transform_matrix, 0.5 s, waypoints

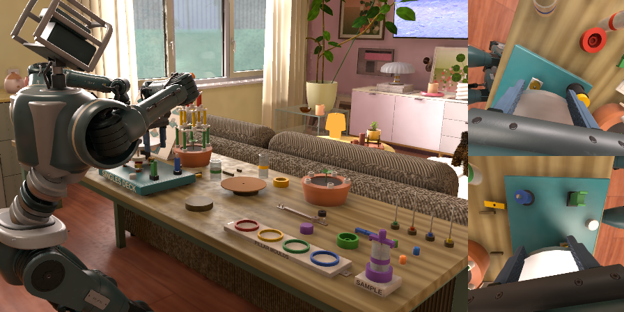R 421 123 137, -1 -3 -100, -98 -22 1, 71. L 387 292 137, 0 2 -100, 97 23 0, 72. Base. Camera -532 -1308 562, 66 70 -26, 73 -69 0
right matrix: 0.217 -0.976 -0.006 0.421 -0.976 -0.216 -0.031 0.123 0.029 0.012 -1.000 0.137; gripper: 0.071
left matrix: -0.226 0.974 0.000 0.387 0.974 0.226 0.017 0.292 0.017 0.004 -1.000 0.137; gripper: 0.072
base: 0.000 0.000 0.000

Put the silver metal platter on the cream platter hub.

right matrix: 0.213 -0.977 -0.004 0.419 -0.977 -0.213 0.001 0.137 -0.001 0.004 -1.000 0.133; gripper: 0.070
left matrix: -0.214 0.977 -0.002 0.385 0.977 0.214 -0.001 0.288 0.000 -0.002 -1.000 0.133; gripper: 0.070
